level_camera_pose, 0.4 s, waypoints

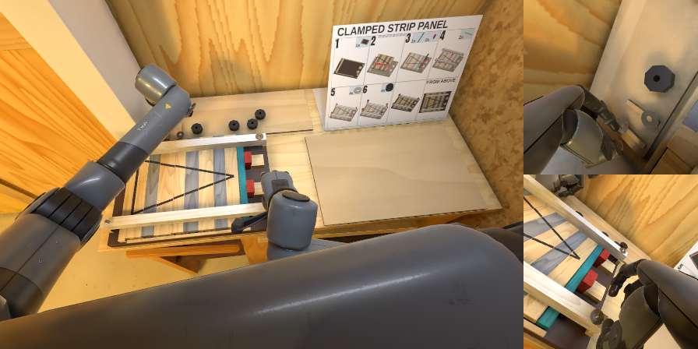R 20 573 220, -1 100 0, -8 0 100, 19, tips 17 22 108, 26 71 109, 6 43 74, -13 40 66. L -310 630 499, -44 86 -24, -7 -30 -95, 4, tips 17 -32 123, 25 -61 125, 6 -44 75, -13 -41 67. Base. Head -12 63. Camera 678, 0 89 45, 100 0 0
R505643305499600500492500600019t500500500i500500500m500500500r500500500 L422657375456586476493470405004t500500500i500500500m500500500r500500500 B500500500 E500500

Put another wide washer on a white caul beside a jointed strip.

Ri499499500 L422659375456586476493470405004m500500501r500500501 E499499
